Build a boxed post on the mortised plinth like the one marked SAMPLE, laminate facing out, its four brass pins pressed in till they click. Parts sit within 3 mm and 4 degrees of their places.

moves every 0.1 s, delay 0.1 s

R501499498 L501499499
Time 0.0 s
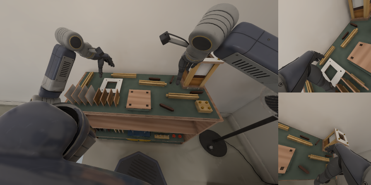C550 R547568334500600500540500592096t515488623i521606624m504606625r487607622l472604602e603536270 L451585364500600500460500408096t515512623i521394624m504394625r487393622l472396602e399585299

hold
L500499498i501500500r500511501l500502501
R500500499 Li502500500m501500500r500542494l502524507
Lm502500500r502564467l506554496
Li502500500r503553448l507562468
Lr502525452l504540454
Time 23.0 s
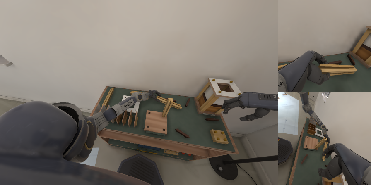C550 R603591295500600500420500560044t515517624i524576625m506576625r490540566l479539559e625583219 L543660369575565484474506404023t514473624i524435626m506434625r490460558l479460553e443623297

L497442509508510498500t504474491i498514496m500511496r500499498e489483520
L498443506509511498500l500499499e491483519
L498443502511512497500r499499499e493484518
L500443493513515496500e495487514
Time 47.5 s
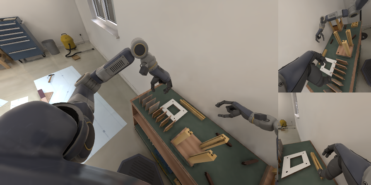C550 R627632323452582531526480594047t515516624i524578625m506578625r490540566l479539559e608611217 L527592331499600496400500508044t515483624i523424626m506424625r490460566l479461559e436581329

R503544514501526514500e475521502 L499499500501500500500
R502545514500526514500
R502544513500525514500
R502540509501520510500
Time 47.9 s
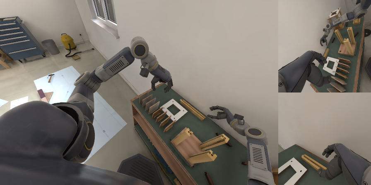C550 R628652330450570551565491576047t515516624i524578625m506578625r490540566l479539559e597621217 L527591331500600501400500508044t515483624i523424626m506424625r490460566l479461559e436580329

R501535505500513506500
R500526503500507503500
R499517501
R500507499
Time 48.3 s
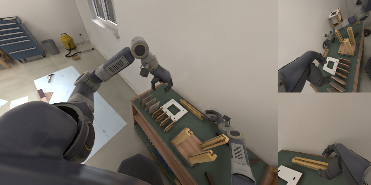C550 R629667334455565561580499560047t515516624i524578625m506578625r490540566l479539559e590625221 L527591331500600500400500508044t515483624i523424626m506424625r490460566l479461559e436580329

R500501499500500500500
hold
hold
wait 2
R499498499
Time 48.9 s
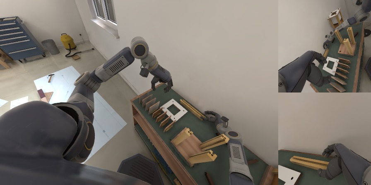C550 R629669334455564562580499559047t515516624i524578625m506578625r490540566l479539559e590625221 L527591331500600500400500508044t515483624i523424626m506424625r490460566l479461559e436580329

hold
R499498499
hold
hold
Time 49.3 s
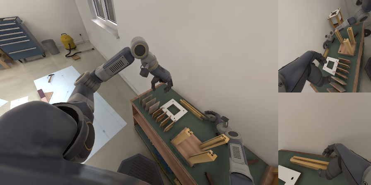C550 R629669334455564562580499559047t515516624i524578625m506578625r490540566l479539559e590625221 L527591331500600500400500508044t515483624i523424626m506424625r490460566l479461559e436580329

R497505502t500505500i500496500m500496500
R495511504i500495500m500495500
R496515503t500505500
R498516500t500504500i500495500m500495500
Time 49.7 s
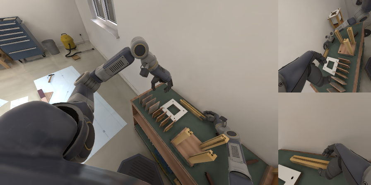C550 R628672335455564562580499560041t515519624i524575625m506575625r490540566l479539559e590625222 L527591331500600500400500508044t515483624i523424626m506424625r490460566l479461559e436580329

R499514499t500504500i500495500m500495500
R500510499
R500505499t500504500i500495500m500495500
R499501499t500504500i500496500m500495500
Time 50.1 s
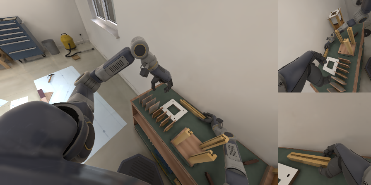C550 R628678335455564562580499559031t515523624i524570625m506570625r490540566l479539559e589625225 L527591331500600500400500508044t515483624i523424626m506424625r490460566l479461559e436580329

Ri500495500
Rt500501500i500499500m500499500
Rt500510498i499496499m500496499r500501499l500500499
Rt501520494i498492497m500492496r500500497l501500498
Rt502526491i498488496m500489495l501501497
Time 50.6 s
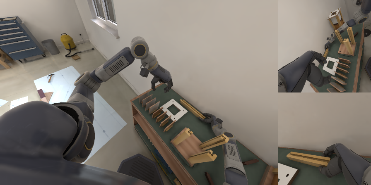C550 R628678335455564562580499559026t515525624i524567625m506567625r490540565l479539559e589625225 L527591331500600500400500508044t515483624i523424626m506424625r490460566l479461559e436580329

R499498499t502521493i499490497m499490496r500500497
R500492499t501517495m499491497r500500497l501500497e505498497
R500485499r500500497l500500498e506497494
R500474497502498499500r500500497l500500498e504498491
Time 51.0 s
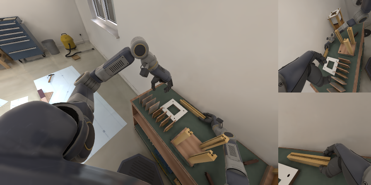C550 R628676335455564562581499559025t515526624i524566625m506566625r490540561l479539555e590625223 L527591331500600500400500508044t515483624i523424626m506424625r490460566l479461559e436580329

R499464494504494496500i499491498r500500497l500500498e502500488
R499455487507487490500t502519495i499490498l500501498e501501486
R498449481510481486500t502521494i498489497m500490497r500501498l500501498e501500486
R499446478512478484500t503524493i498487496m500488496e505497488
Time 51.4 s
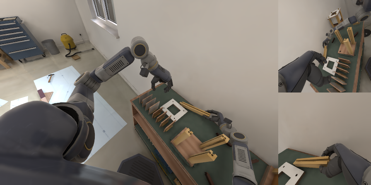C550 R628660331453565560571486569025t515526624i524566626m506566625r491540559l479540553e590625219 L527591331500600500400500508044t515483624i523424626m506424625r490460566l479461559e436580329

R499446478513477483500t503525492r499501498l500501499e510494492
R498446479513477483500r499501499l500501499e514491495
R496448480513477483500e517488497
R495454481513477483500e519487500
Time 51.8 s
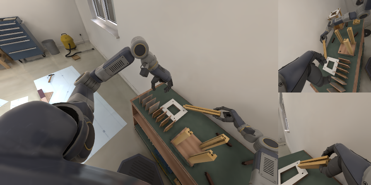C550 R627637322451567556537457583024t515526624i524566625m506566625r490541557l478541552e593623214 L527591331500600500400500508044t515483624i523424626m506424625r490460566l479461559e436580329

R493459482513476483500r500501499e520486503
R491465484513476483500e520485505
R488471487513477483500e519485507
R486478489513477484500
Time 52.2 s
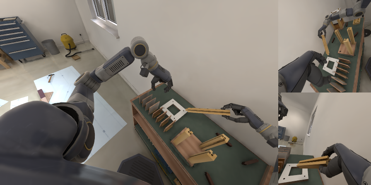C550 R623619314450570551487436576024t515526624i524566625m506566625r490542556l478541551e603616215 L527591331500600500400500508044t515483624i523424626m506424625r490460566l479461559e436580329

R484484490513477484500
R482490491512477483500
R480495493512477483500
R479498494512477483500
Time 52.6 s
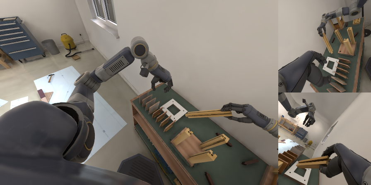C550 R617615310451573548451432554024t515526624i524566625m506566625r490542556l478541551e607612218 L527591331500600500400500508044t515483624i523424626m506424625r490460566l479461559e436580329

R478500495513477483500
R478501495513478483500e508491509
R477501494512478483500
R478501494512477483500
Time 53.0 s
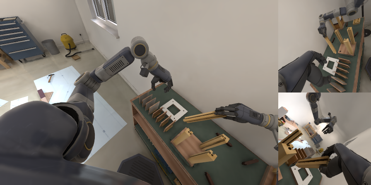C550 R607615307455577546418444514024t515526624i524566625m506566625r490542556l478541551e611608223 L527591331500600500400500508044t515483624i523424626m506424625r490460566l479461559e436580329

R478501494512477483500
R478500495512478482500e511485502
R478501495512478482500e516478497
R478501493512477483500e515478497
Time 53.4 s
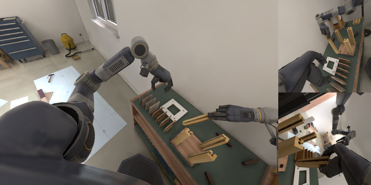C550 R599616305460579546408466479024t515526624i524566625m506566625r490542556l478541551e613604225 L527591331500600500400500508044t515483624i523424626m506424625r490460566l479461559e436580329

R478501494512478484500e513480500
R481504495511480485500e511481499
R485508495509484488500e508486500
R490511497506490493500
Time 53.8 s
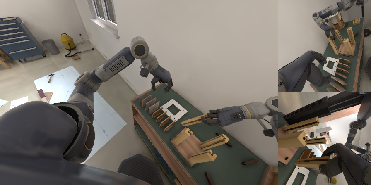C550 R590618303464580548416494447024t515526624i524566625m506566625r490542556l478541551e619596224 L527591331500600500400500508044t515483624i523424626m506424625r490460566l479461559e436580329

R495512498502496497500
R498507499
hold
hold
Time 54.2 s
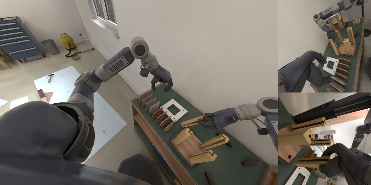C550 R589622303465580548419500441024t515526624i524566625m506566625r490542556l478541551e619595223 L527591331500600500400500508044t515483624i523424626m506424625r490460566l479461559e436580329

hold
Rt503525492m499488495r500497501
hold
hold
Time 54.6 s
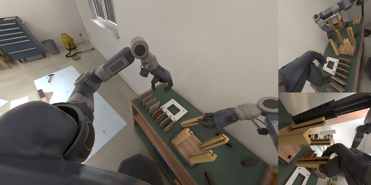C550 R589622303465580548419500442024t515526624i524566625m506566625r490540557l478541551e619595223 L527591331500600500400500508044t515483624i523424626m506424625r490460566l479461559e436580329

Rr500498502
hold
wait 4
R499499499498500498500
R498499500496499496500
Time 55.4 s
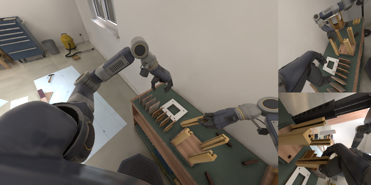C550 R589622303465581548419500442024t515526624i524566625m506566625r490538559l478541551e619595224 L527591331500600500400500508044t515483624i523424626m506424625r490460566l479461559e436580329

R498498500493499495500
R497498501491499494500
R497498501491499493500e507480516
R497498500491499493500e509474514
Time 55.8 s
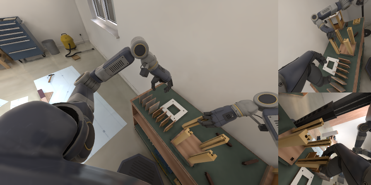C550 R588622303472588538420500440024t515526624i524566625m506566625r490538559l478541551e622589229 L527591331500600500400500508044t515483624i523424626m506424625r490460566l479461559e436580329

R498498500493499495500
R498499500495499496500
hold
R499499499499500499500
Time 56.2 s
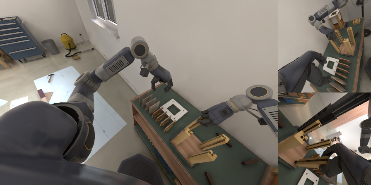C550 R588622303478593529421500439024t515526624i524566625m506566625r490538559l478541551e623584233 L527591331500600500400500508044t515483624i523424626m506424625r490460566l479461559e436580329

hold
hold
hold
hold
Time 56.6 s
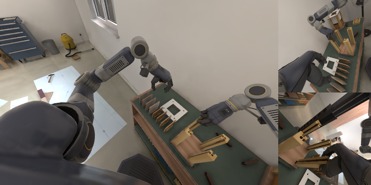C550 R588622303479594528421500439024t515526624i524566625m506566625r490538559l478541551e623583234 L527591331500600500400500508044t515483624i523424626m506424625r490460566l479461559e436580329

R499500498
hold
hold
hold
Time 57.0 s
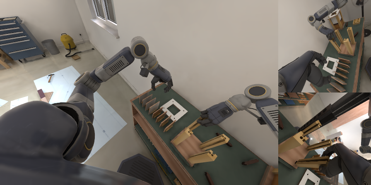C550 R588622303479594528421500439024t515526624i524566625m506566625r490538559l478541551e623584233 L527591331500600500400500508044t515483624i523424626m506424625r490460566l479461559e436580329

R500500498
R501500497
R501502497
R501504497
R500504498
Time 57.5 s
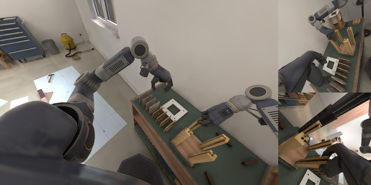C550 R588623302479594528421500439024t515526624i524566625m506566625r490538559l478541551e623584233 L527591331500600500400500508044t515483624i523424626m506424625r490460566l479461559e436580329

R499504499
R498504500499500500500
R498504501499500499500e500497505
R498504501499500499500
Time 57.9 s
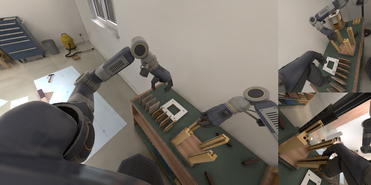C550 R588625302479594527421500439024t515526624i524566625m506566625r490538559l478541551e623585233 L527591331500600500400500508044t515483624i523424626m506424625r490460566l479461559e436580329

R498504502499500499500
R497504501
R498504500
R499503500
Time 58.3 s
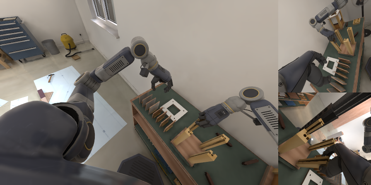C550 R588628303480594526421500439024t515526624i524566625m506566625r490538559l478541551e622585234 L527591331500600500400500508044t515483624i523424626m506424625r490460566l479461559e436580329

hold
hold
Rt502522494i499489497m500490496 L500505500500502500500t500498500i500504499m500503500
Rt501509498i499496499m500496499 L501512501500505500500t500490500i500506499m500510500
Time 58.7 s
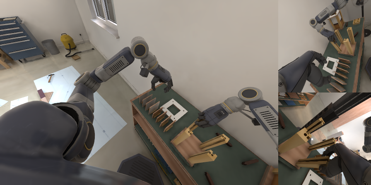C550 R588628303480594526421500439024t515526624i524566625m506566625r490538559l478541551e622585234 L527591331500600500400500508044t515482624i523424626m506424625r490460566l479461559e436580329

R499499499t500499500i500501500m500501500 L502523502500510500500m500505500
Rt500498500i500502500m500502500 L502534503500515500500t500496500i500504500m500505500e501518494
R499498499t500497500i500503500m500503500 L503543503500518500500t500497500i500504500m500503500e503520493
R499497499t500497500i500504500m500504500 L504548504500520500500e509521493
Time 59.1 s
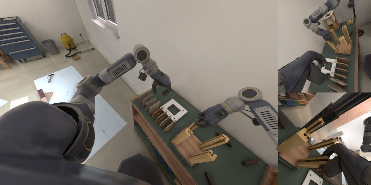C550 R588628303480594526421500439028t515524624i524567625m506567625r490538559l478541551e622585234 L528601332500600500403500523029t515474624i523429625m506431625r490460566l479461559e437585327

R499492499t500493500i500508500m500508500r500501503l500499501 L505550504500522500500t500501500i500499500m500501500e513520494
R500485498t500494500l500498505 L504550504500522500500t500494499i500502500m500504499r500499499e515516496
R504475495499502500500t500496500r500500503e506484498 L504550504500522500500t500499500m500501500r500499500e517512497
R510469489498505500500r500501504l500499503e510474490 L504550504501522499500t500492498i500504499m500504498e520509498
